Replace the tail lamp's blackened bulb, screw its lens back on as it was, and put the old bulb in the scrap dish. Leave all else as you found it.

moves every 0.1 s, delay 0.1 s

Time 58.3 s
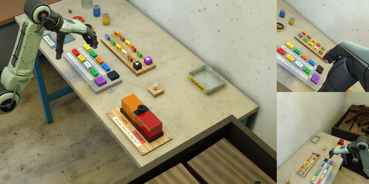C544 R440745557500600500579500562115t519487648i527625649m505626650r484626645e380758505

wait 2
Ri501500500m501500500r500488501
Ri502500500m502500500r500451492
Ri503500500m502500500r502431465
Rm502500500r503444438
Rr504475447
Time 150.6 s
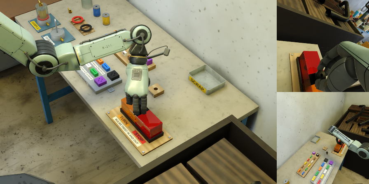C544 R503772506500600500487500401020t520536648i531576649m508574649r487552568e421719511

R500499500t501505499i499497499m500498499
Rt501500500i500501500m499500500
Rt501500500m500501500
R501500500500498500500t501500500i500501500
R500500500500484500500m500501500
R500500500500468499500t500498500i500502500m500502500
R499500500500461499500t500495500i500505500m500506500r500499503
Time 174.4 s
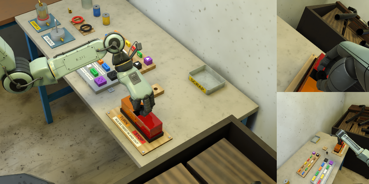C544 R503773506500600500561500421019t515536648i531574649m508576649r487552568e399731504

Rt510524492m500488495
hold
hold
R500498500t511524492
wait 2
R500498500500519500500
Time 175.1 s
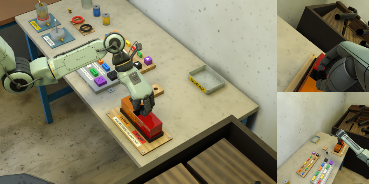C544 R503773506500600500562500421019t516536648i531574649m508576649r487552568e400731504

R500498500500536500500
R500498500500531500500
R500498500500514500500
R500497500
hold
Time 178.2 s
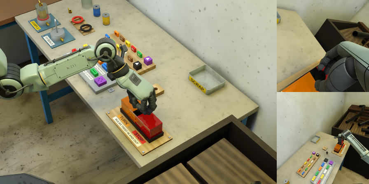C544 R503772506500600500588500452023t519534649i531577650m508577650r487549579e392734499

Rt502511496i499497498m500496497r500500498
R500501500500504500500t503521493i498493497m499492495r500500496
R500500500500515499500t503524492i498490497m499490495
R501500500500524500500i498489497m499488496r500500497
R501499499500527500500t505523493r500500497
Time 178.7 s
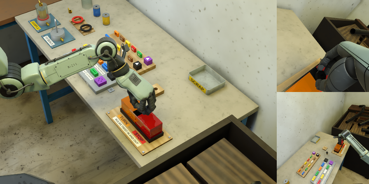C544 R503773506500600500582500443020t518536648i531576649m508577649r487549576e393733500

R500499499500523500500m500487495r500500497
R500499499500512500500t510524493m500488495r500501497
Rr500501497
hold
Rt512524492r500501497
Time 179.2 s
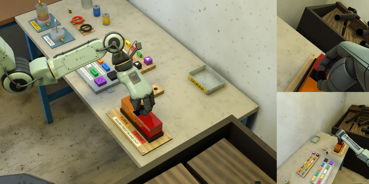C544 R503773506501600500562500421019t514537648i531575649m508576650r487550571e399731504

R500500499500501501500t507515496i499494498m500493497r500500499
Rt501503500i500499500m500499500r500500501
Rt499500500i500501500m500501500
Rt500499500
Ri500501500m500501500
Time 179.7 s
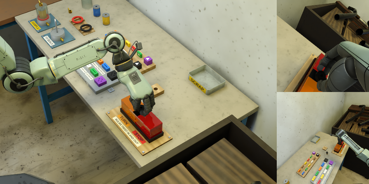C544 R503773506500600500561500421023t513535648i532576650m508577650r487550571e400731504

Rt501500500i500501500m500501500
R500497500500498500500t501497500i500504500m500504500
R500488500500494500500t503492500i499508500m500508500r500499504
R500481503500490500500t505490500i499509500m500509500r500499506
R498478510500486500500t504494500r500499506
R496482522500484500500r500499505
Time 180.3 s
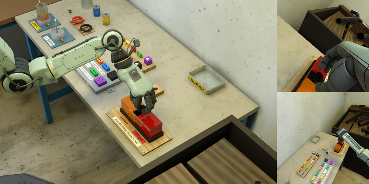C544 R503768507500600500568500426038t516527648i531584650m508585650r487549574e399731503

R494493537500485500500t501500500i500501500
R492502548500486500500
R492505551500486500500
R492505551500485500500
R492504550501486500500
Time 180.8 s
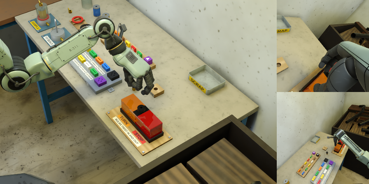C544 R500764528500600499586500449043t519525648i531587650m508588650r487548579e396732507

R492506549501486500500
R493513545501484500500
R494520535501485500500
R497524518501488500500
R499521504501492500500
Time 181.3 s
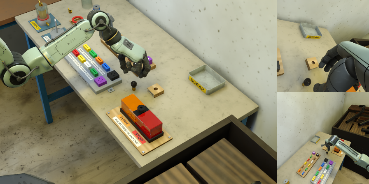C544 R496770553500600499597500475043t519525648i531587650m508588650r487548579e394732511

R500511498501496500500
hold
hold
hold
hold
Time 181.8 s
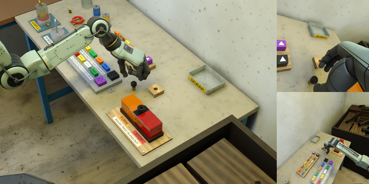C544 R495776554500600500599500483043t519525648i531587650m508588650r487548579e392733510

hold
R500501499
R501502500
hold
R500500500
hold
Rm500499500
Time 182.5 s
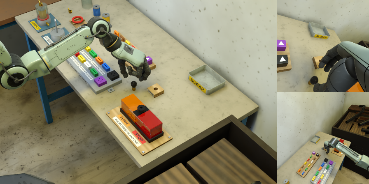C544 R496776554500600500599500483043t519525648i531587650m508588650r487548579e392733510

R500506500t501503500i500497500m500496500
R499514500i500499500m500498500
R499517499t501500500
R500516500t500502500i500498500m500497500
R500514500t500501500i500499500m500499500
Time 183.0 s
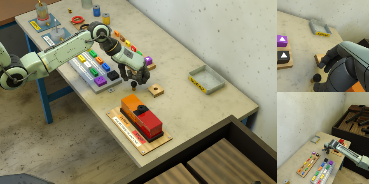C544 R495782553500600500599500483040t520526648i531586650m508585650r487548579e392733510

R500513500t500506499i500498500m500497499r500501498
R500508500t500501500m500498500r500500501
R500503500t500503500i500495500m500495500r500500501
Rt500505501i500493501m500492501
Rt500509500i500490500m500490500
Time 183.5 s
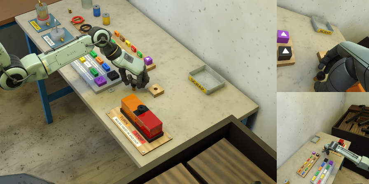C544 R495787554500600500599500483030t520531648i531581650m508580650r487548580e391733509

Rt500510500i500489500m500495500
Rt500509500i500494500m500495500
Rt500500499i500499499m500498499
Rt501504498i499497498m500496498r500500498
Rt501509497i499495498m500494497r500500496
